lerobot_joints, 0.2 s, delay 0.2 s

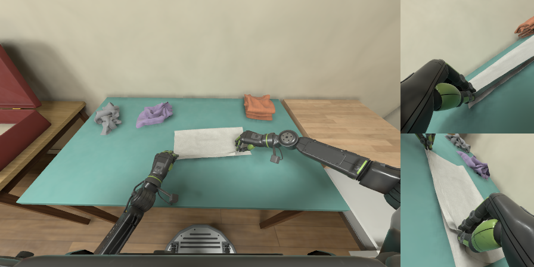R joints 55 60 -78 94 120 -28 -60, 493 -192 823, 16 29 -94, 47 82 33, 0, tips 15 35 125, 21 48 125, 4 50 126, -13 48 122, -28 50 109. L joints -16 21 -20 118 -31 -15 46, 441 120 820, 70 -23 -68, -66 17 -74, 0, tips 16 -47 125, 22 -55 127, 4 -46 125, -13 -48 121, -27 -50 109. Torso joints 402. Base. Head 0 48. Camera 100 -1 1370, 67 0 -74, 0 -100 0
{"right_j1.pos": 55.4, "right_j2.pos": 60.1, "right_j3.pos": -78.2, "right_j4.pos": 94.1, "right_j5.pos": 120.2, "right_j6.pos": -28.1, "right_j7.pos": -59.9, "right_grip.pos": 0, "right_thumb_x.pos": 14.9, "right_thumb_y.pos": 34.7, "right_thumb_z.pos": 124.9, "right_index_x.pos": 21.3, "right_index_y.pos": 48.3, "right_index_z.pos": 125.0, "right_middle_x.pos": 4.1, "right_middle_y.pos": 49.7, "right_middle_z.pos": 126.2, "right_ring_x.pos": -12.6, "right_ring_y.pos": 47.8, "right_ring_z.pos": 121.6, "right_little_x.pos": -28.0, "right_little_y.pos": 49.6, "right_little_z.pos": 109.5, "left_j1.pos": -16.0, "left_j2.pos": 20.8, "left_j3.pos": -20.0, "left_j4.pos": 118.0, "left_j5.pos": -31.0, "left_j6.pos": -15.0, "left_j7.pos": 46.0, "left_grip.pos": 0, "left_thumb_x.pos": 16.4, "left_thumb_y.pos": -46.9, "left_thumb_z.pos": 124.7, "left_index_x.pos": 22.5, "left_index_y.pos": -55.2, "left_index_z.pos": 127.0, "left_middle_x.pos": 4.3, "left_middle_y.pos": -46.5, "left_middle_z.pos": 125.1, "left_ring_x.pos": -12.8, "left_ring_y.pos": -47.8, "left_ring_z.pos": 121.4, "left_little_x.pos": -27.4, "left_little_y.pos": -49.8, "left_little_z.pos": 109.4, "t1.pos": 402.4, "forward.pos": 0.0, "left.pos": 0.0, "turn_left.pos": 0.0, "pan.pos": 0.1, "tilt.pos": 47.9}

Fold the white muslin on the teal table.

{"right_j1.pos": 57.6, "right_j2.pos": 60.4, "right_j3.pos": -80.2, "right_j4.pos": 94.7, "right_j5.pos": 117.2, "right_j6.pos": -28.8, "right_j7.pos": -56.1, "right_grip.pos": 44, "right_thumb_x.pos": 14.9, "right_thumb_y.pos": 16.2, "right_thumb_z.pos": 124.4, "right_index_x.pos": 21.2, "right_index_y.pos": 75.6, "right_index_z.pos": 126.3, "right_middle_x.pos": 4.6, "right_middle_y.pos": 73.7, "right_middle_z.pos": 124.9, "right_ring_x.pos": -12.7, "right_ring_y.pos": 74.0, "right_ring_z.pos": 121.4, "right_little_x.pos": -29.8, "right_little_y.pos": 76.2, "right_little_z.pos": 109.2, "left_j1.pos": -16.0, "left_j2.pos": 21.0, "left_j3.pos": -20.1, "left_j4.pos": 118.5, "left_j5.pos": -30.8, "left_j6.pos": -15.4, "left_j7.pos": 46.0, "left_grip.pos": 25, "left_thumb_x.pos": 14.9, "left_thumb_y.pos": -25.3, "left_thumb_z.pos": 124.3, "left_index_x.pos": 21.1, "left_index_y.pos": -66.7, "left_index_z.pos": 124.8, "left_middle_x.pos": 4.2, "left_middle_y.pos": -68.0, "left_middle_z.pos": 125.4, "left_ring_x.pos": -12.8, "left_ring_y.pos": -64.5, "left_ring_z.pos": 121.1, "left_little_x.pos": -28.1, "left_little_y.pos": -67.2, "left_little_z.pos": 109.6, "t1.pos": 402.4, "forward.pos": 0.0, "left.pos": 0.0, "turn_left.pos": 0.0, "pan.pos": 0.3, "tilt.pos": 47.9}
